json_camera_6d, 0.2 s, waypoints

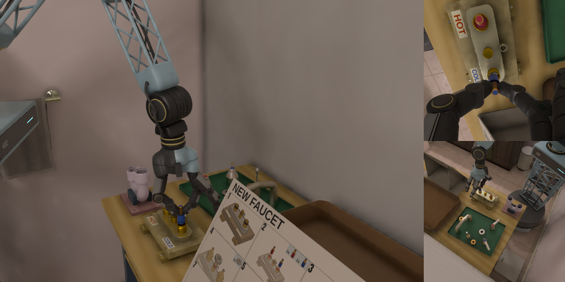R -82 173 1013, 6 92 38, 97 -14 18, 5, tips 0 -15 175, 30 103 173, 0 14 177, -30 94 177. Camera 1453, -1 -93 -36
{"arm": {"position": [-0.082, 0.173, 1.013], "rotation": [-0.223, -0.355, 0.908, 0.973, -0.140, 0.185], "gripper": 0.005, "thumb": [0.000, -0.015, 0.175], "index": [0.030, 0.103, 0.173], "middle": [0.000, 0.014, 0.177], "ring": [-0.030, 0.094, 0.177]}}

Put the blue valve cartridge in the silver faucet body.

{"arm": {"position": [-0.082, 0.178, 1.016], "rotation": [-0.224, -0.356, 0.907, 0.973, -0.141, 0.184], "gripper": 0.000, "thumb": [0.000, 0.004, 0.166], "index": [0.030, 0.108, 0.170], "middle": [0.000, -0.016, 0.161], "ring": [-0.030, 0.095, 0.176]}}
